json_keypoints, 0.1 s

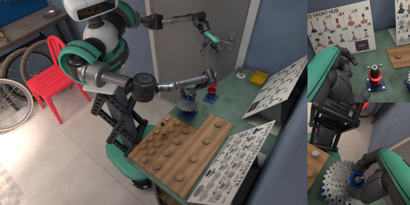R 445 -6 144, -1 -1 -100, -89 46 1, 36, tips 14 23 124, 24 71 126, 7 76 126, -10 40 64, -21 39 58. L 525 214 271, -8 -42 -90, -98 19 -1, 40, tips 15 -9 117, 15 -85 118, 6 -43 75, -9 -40 66, -21 -39 60. Base. Camera 567 -792 995, -26 62 -74, 95 28 -10
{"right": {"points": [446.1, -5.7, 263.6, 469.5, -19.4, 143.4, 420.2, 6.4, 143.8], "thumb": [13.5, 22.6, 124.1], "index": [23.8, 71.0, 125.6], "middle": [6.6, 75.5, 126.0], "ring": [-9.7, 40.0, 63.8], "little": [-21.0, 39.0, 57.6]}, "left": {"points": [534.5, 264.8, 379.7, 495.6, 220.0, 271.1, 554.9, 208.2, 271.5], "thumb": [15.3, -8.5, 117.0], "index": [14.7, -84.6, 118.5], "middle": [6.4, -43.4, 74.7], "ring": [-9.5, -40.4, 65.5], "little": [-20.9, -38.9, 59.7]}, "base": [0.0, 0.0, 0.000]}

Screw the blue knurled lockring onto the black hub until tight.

{"right": {"points": [444.7, -7.1, 263.3, 455.4, -22.3, 143.1, 432.9, 10.4, 143.5], "thumb": [15.8, 36.1, 121.1], "index": [22.7, 65.7, 124.1], "middle": [6.1, 66.3, 123.8], "ring": [-9.7, 40.0, 60.9], "little": [-20.1, 39.5, 54.7]}, "left": {"points": [534.7, 264.1, 379.5, 495.9, 219.5, 270.9, 554.9, 207.7, 271.3], "thumb": [15.8, -9.0, 117.0], "index": [15.1, -84.1, 118.0], "middle": [6.4, -43.4, 74.6], "ring": [-9.5, -40.4, 64.6], "little": [-20.7, -38.8, 59.7]}}
